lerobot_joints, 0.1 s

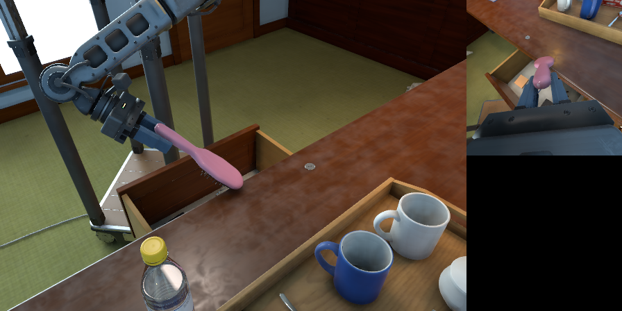R joints 87 98 122 59 96 111 -143, 244 -640 131, 80 6 -60, 7 -100 -1, 28. Torso joints 266. Camera 499 -1215 580, -15 76 -63, 99 15 -5
{"j1.pos": 86.9, "j2.pos": 98.1, "j3.pos": 122.3, "j4.pos": 59.0, "j5.pos": 96.1, "j6.pos": 111.3, "j7.pos": -142.8, "grip.pos": 30, "t1.pos": 266.3}

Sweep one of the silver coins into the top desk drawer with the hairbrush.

{"j1.pos": 87.3, "j2.pos": 97.8, "j3.pos": 121.5, "j4.pos": 58.4, "j5.pos": 95.6, "j6.pos": 110.7, "j7.pos": -142.7, "grip.pos": 0, "t1.pos": 266.2}
